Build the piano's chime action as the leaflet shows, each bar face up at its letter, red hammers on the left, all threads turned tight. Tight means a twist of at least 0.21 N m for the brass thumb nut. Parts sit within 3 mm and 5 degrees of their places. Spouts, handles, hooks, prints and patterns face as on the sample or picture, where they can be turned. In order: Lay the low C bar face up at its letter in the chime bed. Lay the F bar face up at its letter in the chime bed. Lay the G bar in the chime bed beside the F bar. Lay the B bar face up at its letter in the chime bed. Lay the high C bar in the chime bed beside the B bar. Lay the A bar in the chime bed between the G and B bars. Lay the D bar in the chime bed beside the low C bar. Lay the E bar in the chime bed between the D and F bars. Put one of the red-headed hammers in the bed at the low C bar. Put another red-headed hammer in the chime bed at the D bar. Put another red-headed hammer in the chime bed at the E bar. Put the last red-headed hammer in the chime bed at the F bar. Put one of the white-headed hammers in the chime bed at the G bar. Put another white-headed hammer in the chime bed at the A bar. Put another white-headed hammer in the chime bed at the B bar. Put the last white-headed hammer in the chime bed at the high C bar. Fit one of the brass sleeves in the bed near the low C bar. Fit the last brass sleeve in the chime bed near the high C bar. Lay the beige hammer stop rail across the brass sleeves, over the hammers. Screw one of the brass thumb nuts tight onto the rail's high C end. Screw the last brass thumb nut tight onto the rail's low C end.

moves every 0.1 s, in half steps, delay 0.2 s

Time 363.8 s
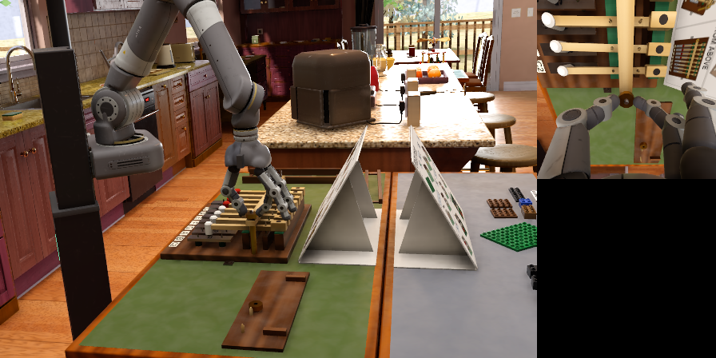C516 R484621613500600500597500474022t500476675i530598675m500521678r470596676e440482668

Rt500503499m500495498r500501500
Rt500499500m500501500
Rt500498500m500502500
Rt500496500m500502500
Rm500502500
hold
R501500503t500499500
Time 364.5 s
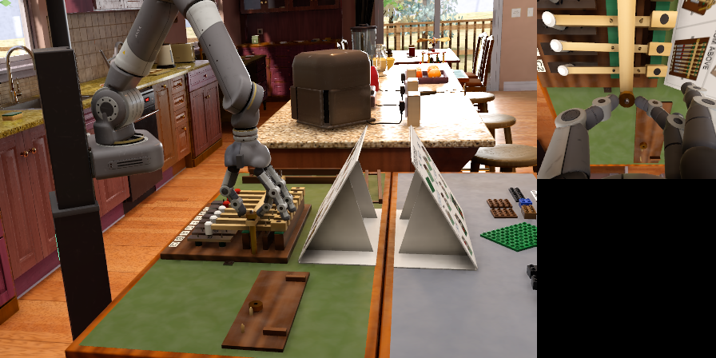C516 R484621613500600500597500475027t500474675i530598676m500525678r470596676e440482668

R501500503500498500500t500499500i500509495m500501500r500510495
R500500500500490500500i500516490m500501500r500517490
R500500500500474500500t500498501i500520487m500501500r500516490
R500500500500448500500i500515489m500501500r500516489
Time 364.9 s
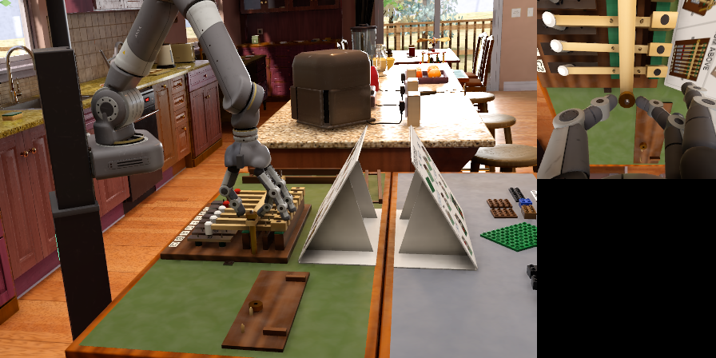C516 R484621613500600500597500477031t500472675i530602673m500526678r470601673e440482668

R500500500500424500500i500511491r500513490
R500500500500414500500i500507494r500510492
R500498500500412500500
R500498500500412500500
